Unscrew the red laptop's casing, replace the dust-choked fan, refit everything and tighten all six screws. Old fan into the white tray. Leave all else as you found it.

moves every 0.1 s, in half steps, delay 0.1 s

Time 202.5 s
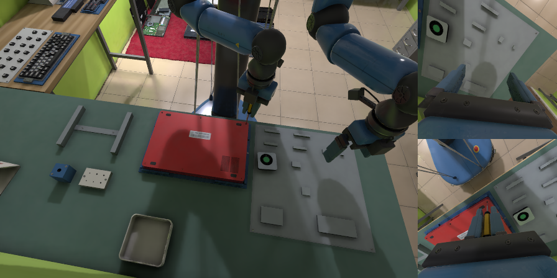C559 R537635354500600499594500467018e487583416 L595626313500600500599500515094e583582391

R500504500502388501500
R500504500500388500500
R499504502500388500500
R500504500500388500500
R500504500499388502500
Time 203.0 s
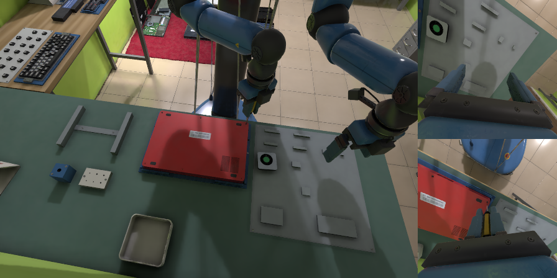C559 R537635354500600499582500557018e487583416 L595626313500600500599500515094e583582391

R500504500499388502500
R500504500500390500500
R500504500500390500500
R499504502500388500500
R499504502500388500500
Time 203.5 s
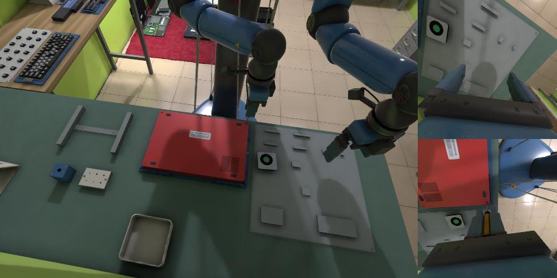C559 R537635354500600500482500598018e487583416 L594626313500600500599500515094e583582391

R500504500500388500500
R500504500500388500500
R498504499500390500500
R498504499500390500500
R498504499500388500500
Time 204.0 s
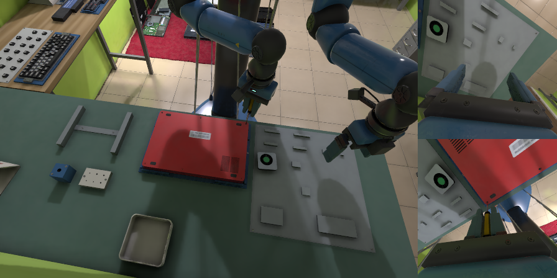C559 R537635355500600500406500534018e487583416 L594626313500600500599500515094e583582391

R498504499500388500500
R500504500498396499500
R500504500498434499500
hold
hold
